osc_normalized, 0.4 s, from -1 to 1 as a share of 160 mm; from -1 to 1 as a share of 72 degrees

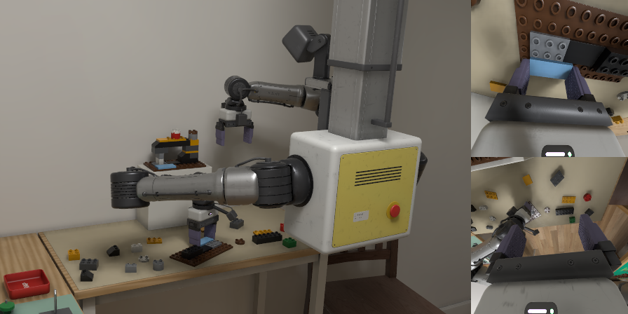R 529 38 310, 0 0 -100, 0 -100 0, 94. L 441 193 25, 0 0 -100, -38 92 0, 63. Base. Camera -1098 1057 734, 82 -52 -24, -52 -85 5

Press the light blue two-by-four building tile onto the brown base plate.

[0.000, 0.000, 0.000, 0.000, 0.000, 0.000, -1.00, 0.002, 0.002, 0.051, 0.000, 0.000, 0.000, -0.13, 0.000, 0.000, 0.000]
